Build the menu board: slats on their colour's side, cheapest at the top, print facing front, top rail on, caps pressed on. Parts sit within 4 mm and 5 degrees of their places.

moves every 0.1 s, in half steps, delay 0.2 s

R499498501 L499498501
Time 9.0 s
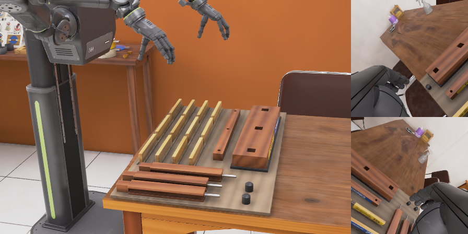C522 R482596599500600500593500464081t513490603i518589604m503590605r489590602l476588586e385545595 L529604697500600500407500536081t513510603i518411604m503410605r489410602l476412586e497551781

hold
Li501500500r500509501l500502501
Lm501500500r500536496l502520506
Li502500500m502500500r502554473l505545497
L497500503r502544457l506551473
Lr502520462l503532461
Ll502510471
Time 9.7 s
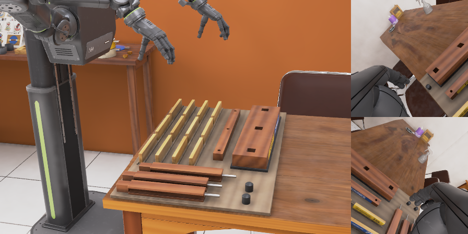C522 R482596599500600500593500463081t513490603i518589604m503590605r489590602l476588586e385545595 L529604697500600500407500536081t513510603i519411604m504410605r489447596l478435591e497550781

Ll500500486
Lr500499496
Ll500499498
Ri501500500r500491501l500498501 Ll500500499
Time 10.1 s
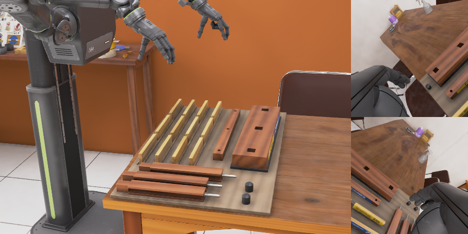C522 R482596599500600500593500463081t513490603i518589604m503590605r489590602l476588586e385545595 L529604697500600500407500536081t513511603i520411604m505410605r491467559l482468553e497551781

Rm501500500r500464495l502480506
Ri502500500m502500500r502446473l505455497
Rr502457456l506449473
Rl503468461
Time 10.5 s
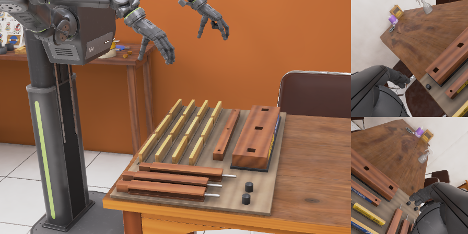C522 R482596599500600500593500463081t513490603i518589604m504590605r489576603l477582589e385545595 L529604697500600500407500536081t513511603i520411604m505410605r491466556l482467551e497551781

Rl502490471
Rl500500486
Rr500501496
R497494503l500501497 L499494501
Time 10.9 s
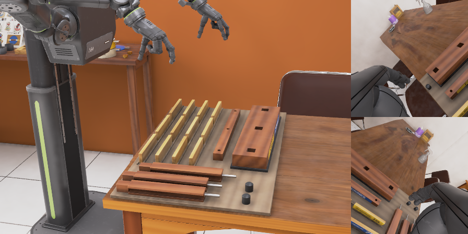C522 R482596599500600500593500463081t513489603i520589604m505590605r491533560l482532555e385545595 L529604697500600500407500536081t513511603i520411604m505410605r491466556l482467550e497551781

R497480503l500500499e503480500 L499480501e501482499
R497460503e503462500 L499460501e501464499
R497442503e503446500 L499442501e500446500
R497432503e503438503 L497432503e499440499
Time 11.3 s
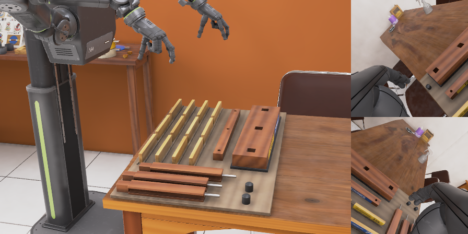C522 R482595599500600500593500463081t513489603i520589604m505590605r491534556l482533550e385545595 L529604697500600500407500536081t513511603i520411604m505410605r491466556l482467550e497550781

R499432501e503438503 L497432503e499440499
R499436501e503440503 L499436501e500444500
R499448501e504446498 L499448501e501448499
R499466501e504456498 L499466501e504458498
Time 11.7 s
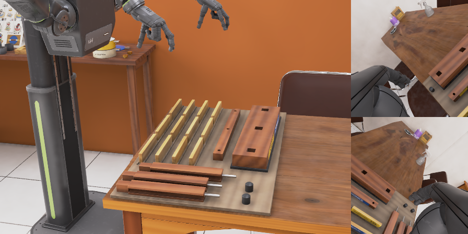C522 R482586599500600500593500463081t513489603i520589604m505590605r491534556l482532550e385536595 L529594697500600500407500536081t513511603i520411604m505410605r491466556l482467550e496541781

hold
hold
hold
hold
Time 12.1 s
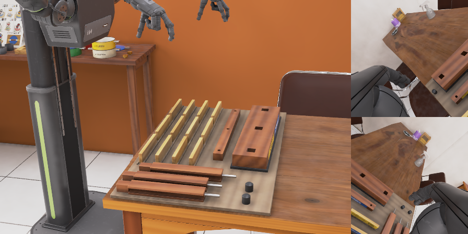C522 R482579599500600500593500464081t513489603i520589604m505590605r491534556l482532550e385529595 L529587697500600500407500536081t513511603i520411604m505410605r491466556l482467550e497534781

hold
B503495501
B509486503
B517474507
B524463509
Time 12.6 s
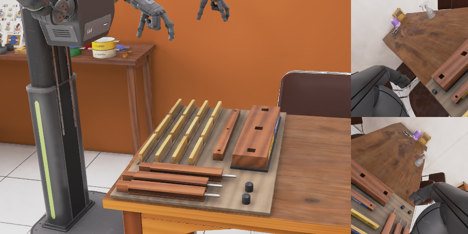C522 R482579599500600500593500464081t513489603i520589604m505590605r491534556l482532550e386528594 L529587697500600500407500536081t513511603i520411604m505410605r491466556l482467550e497534781

B529455511
B532450512
B533448513
B533449512
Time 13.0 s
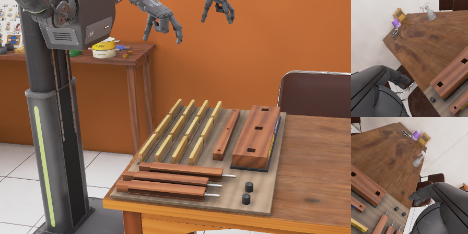C522 R489579584500600500594500466081t513489603i520589604m505590605r491534556l482532550e392528577 L533587683500600500406500534081t513511603i520411604m505410605r491466556l482467550e499534766

B530453511
B526460510
B520469508
L498498509 B513480505
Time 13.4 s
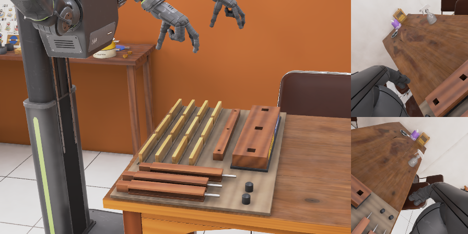C522 R499579561500600501595500469081t513489603i520589604m505590605r491534556l482532550e402528552 L539587662500600500405500530081t513511603i520411604m505410605r491466556l482467550e502534745

hold
hold
hold
hold
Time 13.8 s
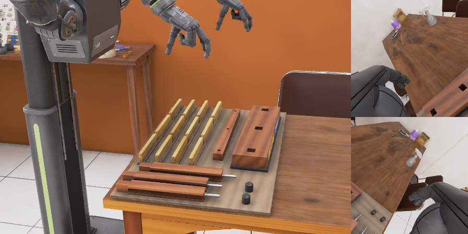C522 R504580551500600501596501471081t513489603i520589604m505590605r491534556l482532550e407528541 L543588653500600501404500529081t513511603i520411604m505410605r491466556l482467550e504534736

hold
hold
hold
hold
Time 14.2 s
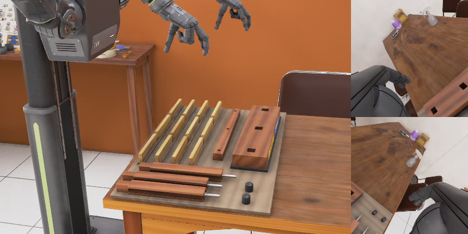C522 R503579553500600500596500471081t513489603i520589604m505590605r491534556l482532550e407528542 L542587655500600500404500529081t513511603i520411604m505410605r491466556l482467550e504534736

hold
hold
hold
hold
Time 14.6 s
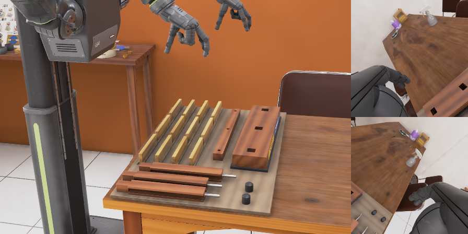C522 R503579553500600500596500471081t513489603i520589604m505590605r491534556l482532550e407528541 L542587654500600500404500529081t513511603i520411604m505410605r491466556l482467550e504534736

hold
hold
R496500502
R493504493
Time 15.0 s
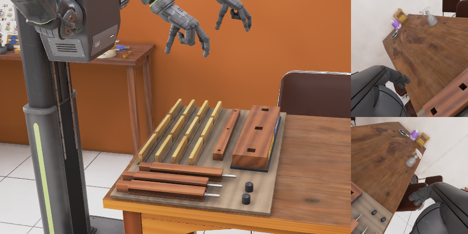C522 R503579553500600500596500471081t513489603i520589604m505590605r491534556l482532550e407528541 L543587654500600500404500529081t513511603i520411604m505410605r491466556l482467550e504534736

R486516480497500500500e488508495
R475530465496498499500e477516493
R463548451493496499500e464526489
R453566445491494498500e454538486
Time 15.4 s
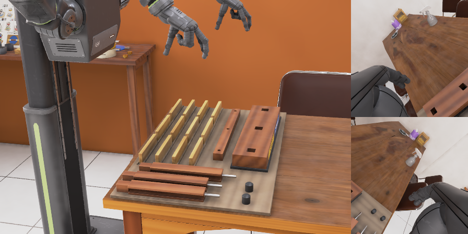C522 R502580551500600500596500471081t513489603i520589604m505590605r491534556l482532550e407529541 L543587655500600500404500529081t513511603i520411604m505410605r491466556l482467550e504534736

R445586448491490498500e447550482
R441606458494484498500e445562481
R441622479497478497500e448576480
R447634506500470497500e456586480
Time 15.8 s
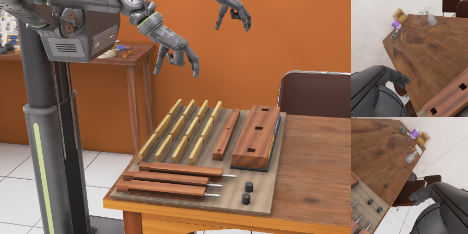C522 R495591542501600496597498475081t513489603i520589604m505590605r491534556l482532550e399535539 L542587654500600500404500529081t513511603i520411604m505410605r491466556l482467550e504534736

R454642539501462496500e469596481
R462640573502454494500e476600482
R470634602505448491500e491606484
R480618627506444490500e503602484
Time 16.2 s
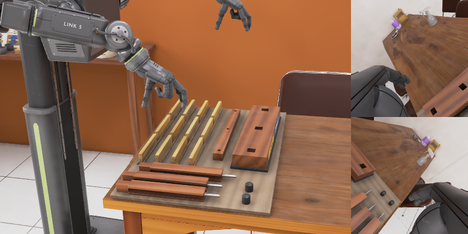C522 R487612542504600496599495491081t513489603i520589604m505590605r491534556l482532550e391547536 L542587654500600500404500529081t513511603i520411604m505410605r491466556l482467550e504534736

R485600640508444488500e513594488 Le501500499
R489580645508444485500
R488562640508448485500
R487546623508454485500
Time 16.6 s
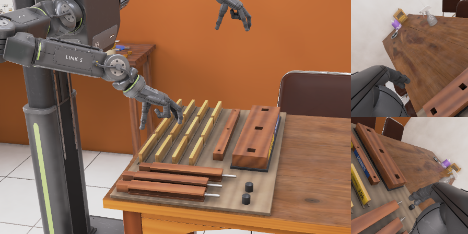C522 R485631561511599501597489520081t513489603i520589604m505590605r491534556l482532550e390562533 L542587654500600500404500529081t513511603i520411604m505410605r491466556l482467550e504534736

R487530601505462488500
R489518573505472491500
R491510546502484494500e513518498
Re508504497
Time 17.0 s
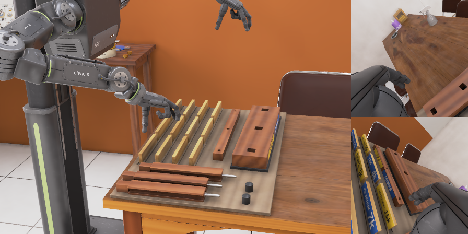C522 R483638580517598508589481542081t513489603i520589604m505590605r491534556l482532550e394572533 L543587654500600500404500529081t513511603i520411604m505410605r491466556l482467550e504534736

hold
hold
hold
hold
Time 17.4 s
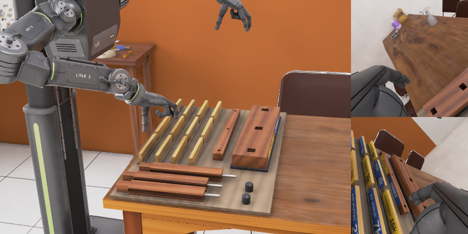C522 R483639584518598510586479547081t513489603i520589604m505590605r491534556l482532550e396574532 L543587654500600500404500529081t513511603i520411604m505410605r491466556l482467550e504534736

hold
Le506512500
Le513530504
Le520550507
Ri500499500 Li500501500e523560507
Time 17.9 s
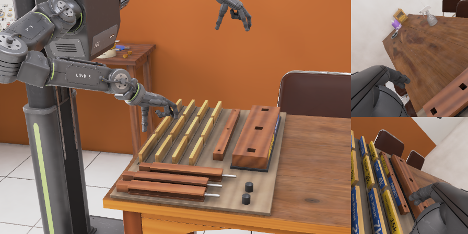C522 R483639584518598510586479547081t513489603i520589604m505590605r491534556l482532550e396574532 L542587654500600500404500529081t513511603i520411604m505410605r491466556l482467550e504534736

R503504497499494501500t500506501i500491501m500494500 L494512510497506497500t500494501i500509501m500506500e515562522
R509514490499484501500t500511501i500486501m500488500 L483532522493516493500t500489501i500514501m500512500
R516526482497472503500t500511501i500486501m500488500 L471556538487526488500t500489501i500514501m500512500
R524534476495462503500t500512500i500488500m500488500 L460574550482534484500t500488500i500512500m500512500
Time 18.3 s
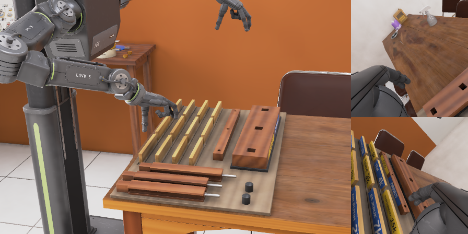C522 R483640584518598510586480547081t513491604i520586605m505588605r491534556l482532550e396574532 L542588654500600500404500530081t513509604i520414605m505412605r491466556l482467550e507542737

R530538473493456505500t500512500i500496500m500488500 L455586556479540481500t500488500i500511500m500512500
R531538471493452505500t500505500i500496500m500495500 L451590558479544481500t500488500i500511500m500512500
R531540471495450503500t500505500i500497500m500495500 L450592560479546481500t500488500i500505500m500511500
R531540471495450503500t500504500m500499500r500500499l501500499 L450592560479546481500t500496500i500505500m500505500
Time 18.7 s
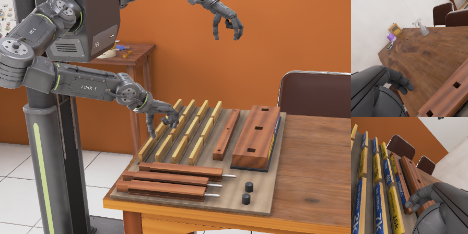C522 R486645580514599510577483562053t513506605i520570606m505572605r491534556l482532550e400578532 L538598661507599491411510544052t513494605i520431606m505428605r491466556l482467550e503553751

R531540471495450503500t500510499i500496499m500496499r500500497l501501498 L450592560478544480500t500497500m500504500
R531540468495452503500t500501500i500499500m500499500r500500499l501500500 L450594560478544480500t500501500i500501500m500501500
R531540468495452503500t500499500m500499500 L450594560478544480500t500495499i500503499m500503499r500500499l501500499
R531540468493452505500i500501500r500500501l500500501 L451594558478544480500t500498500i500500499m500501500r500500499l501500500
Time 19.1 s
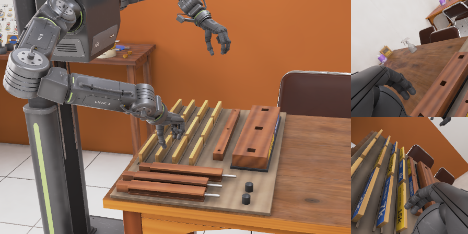C522 R491651575508599510558487580042t513513604i520567605m505568605r491534555l482533549e409585533 L531612669514596478426525562034t513485605i520439606m505438605r491466556l482467550e490565767

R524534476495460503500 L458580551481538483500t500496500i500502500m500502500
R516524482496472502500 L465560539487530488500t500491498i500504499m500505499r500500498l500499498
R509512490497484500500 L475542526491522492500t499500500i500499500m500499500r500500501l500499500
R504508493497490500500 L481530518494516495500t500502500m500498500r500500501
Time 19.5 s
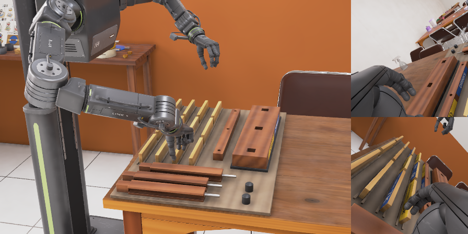C522 R496658570504600509536490593042t513512604i520567605m505567605r491534555l482533550e419592536 L524627678518591463445541573030t513482604i520440605m505440605r492466555l482467550e477571776

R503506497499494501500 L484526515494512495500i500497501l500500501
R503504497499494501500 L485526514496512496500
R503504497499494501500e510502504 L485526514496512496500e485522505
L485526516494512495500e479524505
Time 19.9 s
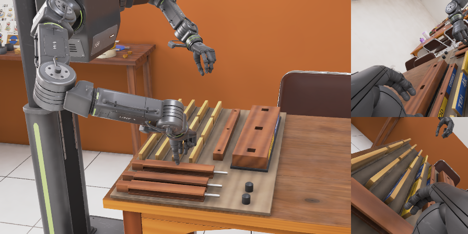C522 R497660568503600508529491595043t513512604i520567605m505567605r491534555l482533550e423594537 L521632681517589457455546577029t513481604i520440605m505439605r492466555l482467550e473573778

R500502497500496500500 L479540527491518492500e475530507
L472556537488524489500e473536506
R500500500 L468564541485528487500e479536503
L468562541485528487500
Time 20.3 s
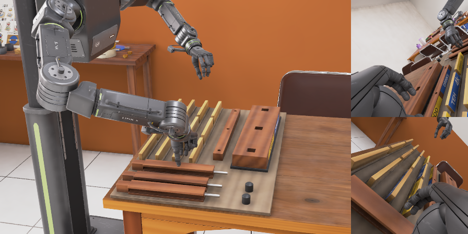C522 R498661568502600508526492596043t513512604i520567605m505567605r491534555l482533550e424594537 L519637683516587453462549578030t513482604i520440605m505439605r492466556l482467550e470576779

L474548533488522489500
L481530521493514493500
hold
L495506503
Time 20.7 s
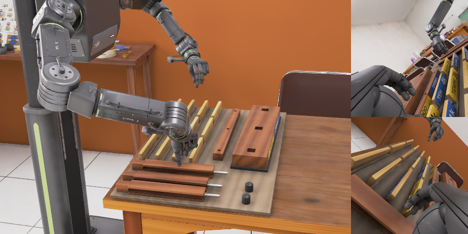C522 R498661568502600508525492596043t513512604i520567605m505567605r491534555l482533550e424595537 L514646689514582444478558579030t513482604i520440605m505439605r492466556l482467550e467581779

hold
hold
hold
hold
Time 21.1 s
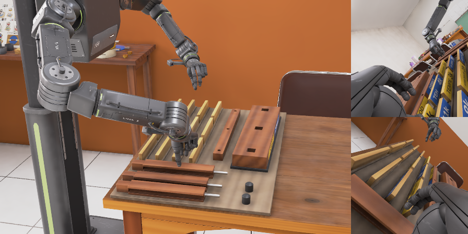C522 R498661568502600508525492596043t513512604i520567605m505567605r491534555l482533550e424595537 L513648690513581442481559578030t513482604i520440605m505439605r492466556l482467550e467583779

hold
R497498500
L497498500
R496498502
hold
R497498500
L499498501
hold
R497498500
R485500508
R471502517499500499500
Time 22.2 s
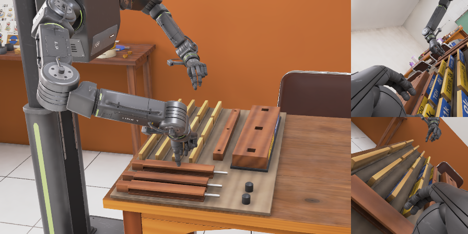C522 R497661568502600508525492596043t513512604i520567605m505567605r491534555l482533550e424594537 L513648690513581443481559578030t513482604i520440605m505439605r492466556l482467550e467582779

R464502522
R464502522
R473500516
hold
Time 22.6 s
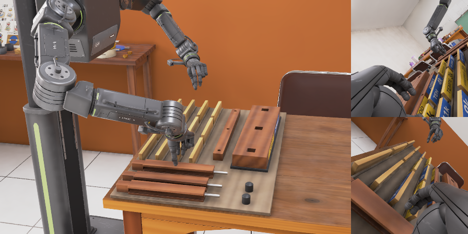C522 R495661570502600508525492596043t513512604i520567605m505567605r491534555l482533550e421594537 L513648690513581443481559578030t513482604i520440605m505439605r492466556l482467550e467582779

hold
hold
hold
R499518501
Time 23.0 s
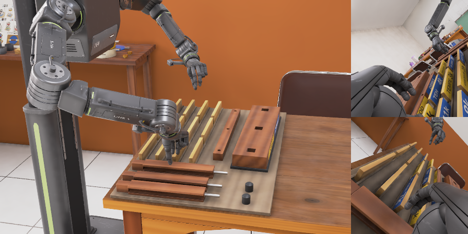C522 R491661572502600507525492596043t513512604i520567605m505567605r491534555l482533550e419593536 L513648690513581443481559578030t513482604i520440605m505439605r492466556l482467550e467582779

R500534500499500501500
R500542500
R499536499
R499522501500500500500
R497512500
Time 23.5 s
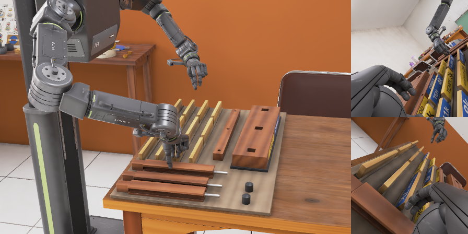C522 R491665572502600507526493596043t513512604i520567605m505567605r491534555l482533550e420595537 L513648690513581443481559578030t513482604i520440605m505439605r492466556l482467550e467582779

R495506493
R494506486
R493508481
R493512478
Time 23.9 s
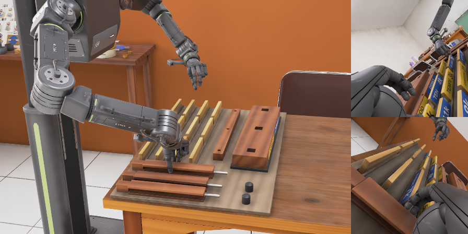C522 R491668572502600507525493596043t513512604i520567605m505567605r491534555l482533550e421596537 L513648690513581443481559578030t513482604i520440605m505439605r492466556l482467550e467582779

R495510488
R499506499
R500502506
hold
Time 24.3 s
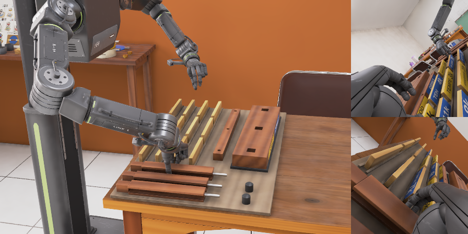C522 R491670569502600507526492596043t513512604i520567605m505567605r491534555l482533550e420597538 L513648690513581443481559578030t513482604i520440605m505439605r492466556l482467550e467582779

hold
hold
hold
R499500501t500505500i500495500m500495500
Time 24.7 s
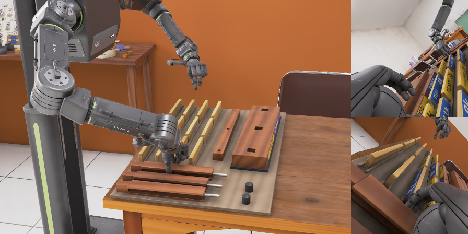C522 R491670569502600507526493596043t513512604i520567605m505567605r491534555l482533550e420597538 L513648690513581443481559578030t513482604i520440605m505439605r492466556l482467550e467582779

R499502504501500499500
Rt500505500i500495500m500495500
Rt500504500i500495500m500495500
Rt500504500i500496500m500495500
Rt500504500i500496500m500495500
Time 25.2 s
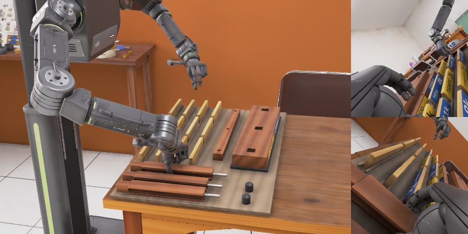C522 R491670570502600508526492596033t513517604i520562605m505562605r491534555l482533550e420597538 L513648690513581443481559578030t513482604i520440605m505439605r492466556l482467550e467582779

Rt500501500i500499500m500499500
Rt501510498i500496499m500496498r500500499l500500499
Rt501519495i499492498m500493497r500500497l500500498
R499494499t502524492i499489497m500490496l501500498
R499470499t502520493i499489497l501500498
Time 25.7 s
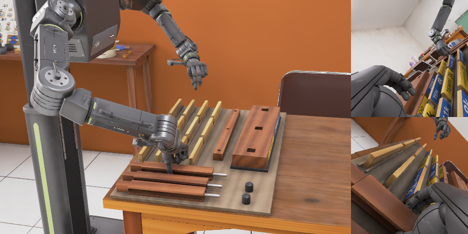C522 R491670570502600508526492596028t513518605i520559605m505558605r491534555l482533550e420597538 L513648690513581443481559578030t513482604i520440605m505439605r492466556l482467550e467582779

R501440501t502520494i498487497m499489497r500500498l501501498
R515418516498498493500r500500498e496466486
R534408531495498488500r500500498l500500498e508466488
R558414552492498479500
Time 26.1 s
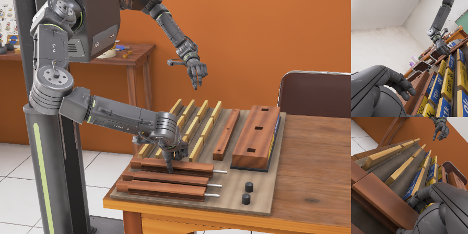C522 R491667570502600508525492596022t513523603i520558605m505557604r492534552l482533547e420596537 L513648690513581443481559579030t513482604i520440605m505439605r492466556l482467550e467582779

R577424566489496474500m500491497r500500498l500500498
R591434578487496470500
R597438584487496467500
R597440586487496467500r500501498l500501499
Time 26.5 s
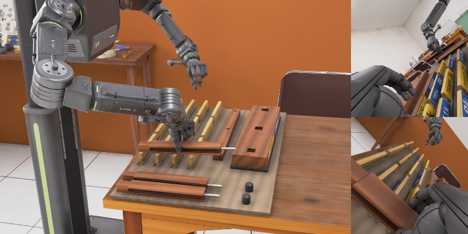C522 R499654576511599504524494597022t513522604i519558605m505556604r492534550l482533545e422592536 L513648690513581443481559578030t513482604i520440605m505439605r492466556l482467550e467582779

R596442588487496464500
R596444591487496464500e580504531
R595448592485496463500e583502536
R592450595485496463500
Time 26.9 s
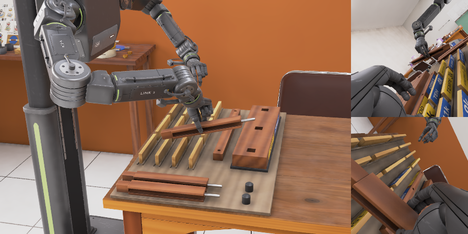C522 R515645589528596497521497598022t513522604i519558605m505556604r492535548l482534544e433593539 L513648690513581443481559579030t513482604i520440605m505439605r492466556l482467550e467582779

R591454600485496463500
R588458603485496460500
R587462607485496460500
R584466610483494458500
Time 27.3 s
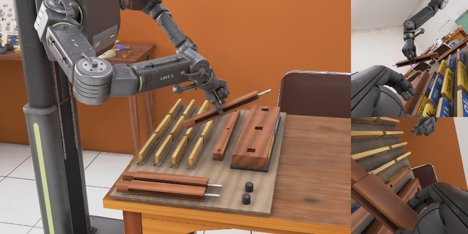C522 R531637603546588490518502598022t513522604i519558605m505556604r492535548l482535543e446594545 L513648690513581443481559579030t513482604i520440605m505439605r492466556l482467550e467582779

R583468611483494458500
R579472613483494458500
R577478615482496457500
R575482618482496457500
